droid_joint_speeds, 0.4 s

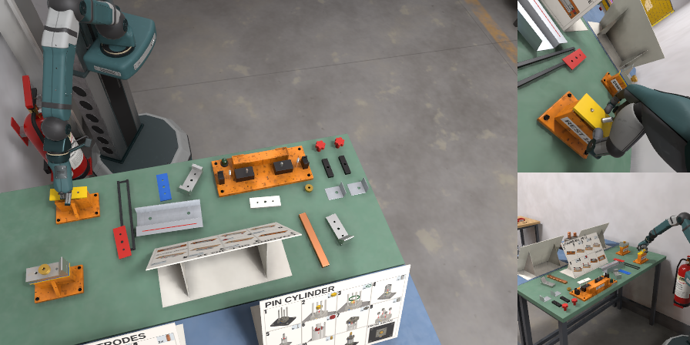R joints 79 37 91 13 -21, 186 -639 92, -21 -9 -97, 47 -88 -1, 22, tips 19 21 107, 18 71 108, 6 45 63. Torso joints 612. Base. Camera 863 -1050 1259, -8 50 -86, 96 27 7

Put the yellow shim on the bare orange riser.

[0.02, 0.04, -0.01, -0.03, -0.03, 0.93, -0.003, -0.006, 0.003, -0.002, 0.003, 0.002, 0.000, 0.000, 0.000, 0.000, 0.001, 0.000, 0.006]
